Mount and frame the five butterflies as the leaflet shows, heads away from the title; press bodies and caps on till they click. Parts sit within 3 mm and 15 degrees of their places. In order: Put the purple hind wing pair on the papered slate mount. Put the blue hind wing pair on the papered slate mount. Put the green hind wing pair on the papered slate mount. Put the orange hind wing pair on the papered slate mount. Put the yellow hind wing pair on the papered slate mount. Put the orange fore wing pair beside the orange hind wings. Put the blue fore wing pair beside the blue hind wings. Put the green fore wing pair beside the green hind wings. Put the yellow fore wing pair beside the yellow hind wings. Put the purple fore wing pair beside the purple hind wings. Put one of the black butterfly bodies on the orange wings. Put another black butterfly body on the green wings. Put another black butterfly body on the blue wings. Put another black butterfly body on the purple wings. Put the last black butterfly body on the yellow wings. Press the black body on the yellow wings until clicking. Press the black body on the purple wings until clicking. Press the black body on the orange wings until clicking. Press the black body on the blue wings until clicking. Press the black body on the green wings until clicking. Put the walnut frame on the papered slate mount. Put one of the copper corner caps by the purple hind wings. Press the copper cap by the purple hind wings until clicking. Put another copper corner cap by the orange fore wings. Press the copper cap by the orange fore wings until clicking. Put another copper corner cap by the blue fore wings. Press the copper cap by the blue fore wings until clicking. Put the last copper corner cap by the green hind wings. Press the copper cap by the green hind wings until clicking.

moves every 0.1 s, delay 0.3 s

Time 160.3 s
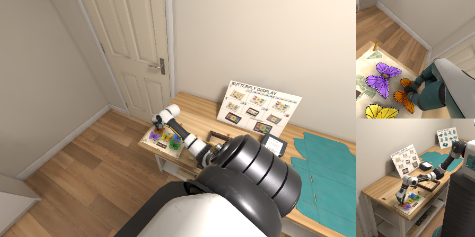C549 R464671379500600503410499544000t516537625i516559627m507545562r489543555l478542550e530625303 E454549

Rt501495500i500505500
Rt500489500i499510499m500499505r500498504l501498504
Rt500492500i499507499m500499504r500499503l500499503
Rt499496500i499503499m500499508r500498507l501498506
Rm500500505r500499503l500499502
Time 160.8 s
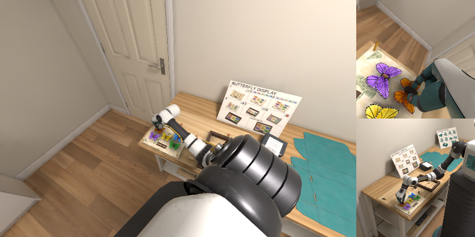C549 R464671379500600503410499544005t515534625i516562627m507545562r489543555l478542550e530625303 E454549

Rr500500502l501498503
Ri500499500m499500502r500500502l501499503
Rm499500502
Rr500500502
Rm500500502r500500502
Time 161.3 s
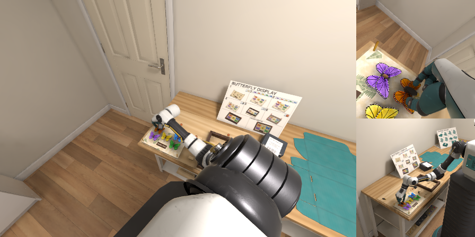C549 R464671379500600503410499544014t515527625i515568626m507544571r490541562l478539556e530625303 E454549

Rm500500502l500501501
Rm500500502
R499497499t500502500i500497500r500499501
R499495499
R499492499i500498500
R500489499
R500488499
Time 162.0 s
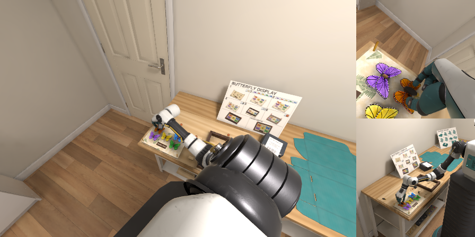C549 R464670380500600503410499544012t515527625i515567626m506543574r490541566l479539559e530625303 E454549

R500488499
R502489500500503500500
R506490503499509499500
R511489507499516499500
R516488510498523499500
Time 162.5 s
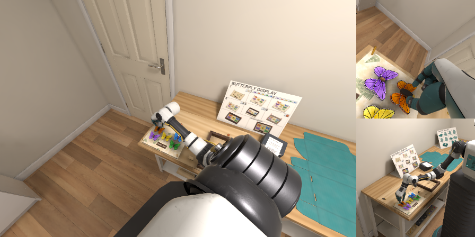C549 R464666380500600503410498545011t515528625i515566626m506543574r490540566l479539559e531624304 E454549

R520489511498527499500
R522492511499529499500
R522495510499529499500
R522497509499529499500
R522498509499529499500
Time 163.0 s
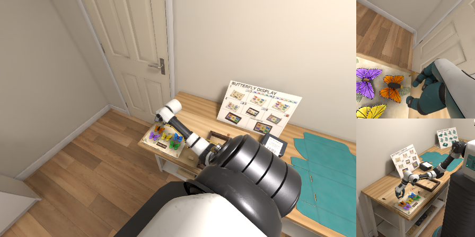C549 R472661384501600499432501573011t515528625i515566626m506543574r490540566l479539559e534624303 E454549

R523499508500529499500
R523500508500529499500
R523501507500529499500
R523500506500529500500
R523501505501529500500
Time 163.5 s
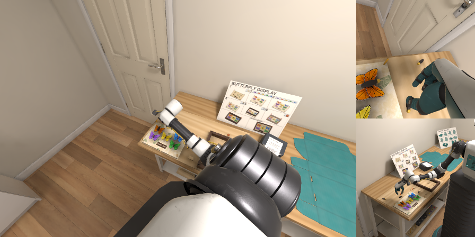C549 R484660389501600497477503597011t515528625i515566626m506543574r490540566l479539559e535625302 E454549

R523501505501529499500
R523502505501529499500
R522502505501529499500
R522502504501528499500
R520501502501526499500
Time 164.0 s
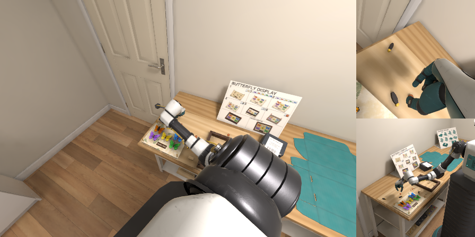C549 R496662393500600497529503596011t515528625i515566626m506543574r490540566l479539559e533624303 E454549

R517500502502521499500
R511500500501514499500
hold
R500498499
hold
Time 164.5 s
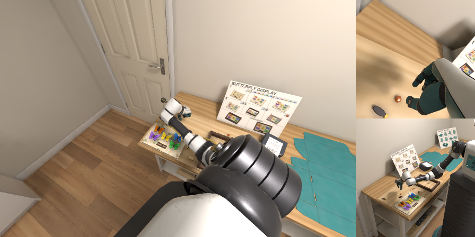C549 R506663395500600500567500574011t515528625i515566626m506543574r490540566l479539559e530623306 E454549

hold
hold
B504502498
B512505493
B521509488
B528512485
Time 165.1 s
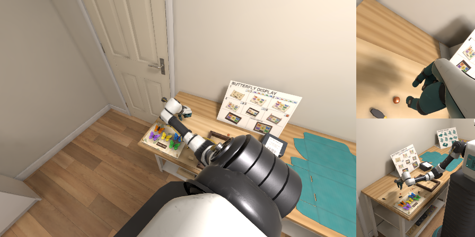C549 R507663395500600500569500572011t515528625i515566626m506543574r490540566l479539559e529623307 E454549

B535515482
B541517478
B545519476
B547520474
B548520474
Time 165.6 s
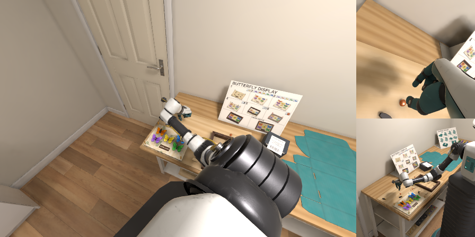C549 R506663395500600500569500572011t515528625i515566626m506543574r490540566l479539559e528623307 E454549

B546519475
B544518476
B540517478
B535515481
B527512485
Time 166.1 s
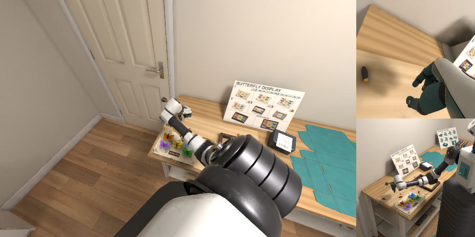C549 R507663395501600499569500572011t515528625i515566626m506543574r490540566l479539559e530623307 E454549

B520509489
B512505494
B506502497
B506504496
B514510491
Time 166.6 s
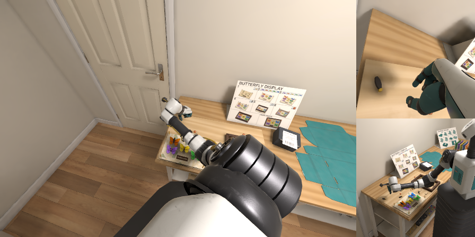C549 R508663395501600499569500572011t515528625i515566626m506543574r490540566l479539559e531623306 E454549

B524517485
B531522480
B538527476
B543530474
B546531473
